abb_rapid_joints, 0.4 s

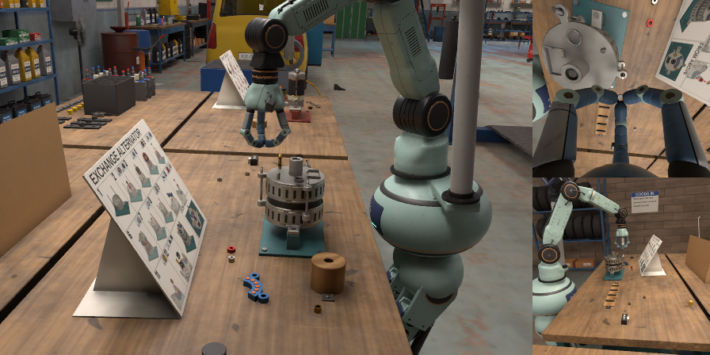R joints -33 17 96 -3 63 53, 412 261 215, 0 0 -100, 95 -32 0, 9, tips 0 -14 132, 11 5 133, -11 5 133. Torso joints 309. Base. Camera 358 1418 536, 4 -95 -32, -100 -5 3
MoveAbsJ [-32.9,17.2,95.6,-3.3,62.7,53.1], vmax, fine, tool0;
g_MoveTo 8.9;
Set_thumb [0.0,-14.1,132.0];
Set_index [10.6,4.8,132.8];
Set_middle [-10.5,5.2,133.1];
Set_torso [308.7];
Set_base [0.0,0.0,0.0];

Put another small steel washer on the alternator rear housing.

MoveAbsJ [-33.5,19.7,96.4,-2.9,59.3,55.7], vmax, fine, tool0;
g_MoveTo 0.0;
Set_thumb [0.0,-11.1,130.0];
Set_index [4.8,2.3,128.9];
Set_middle [-5.0,2.6,128.9];
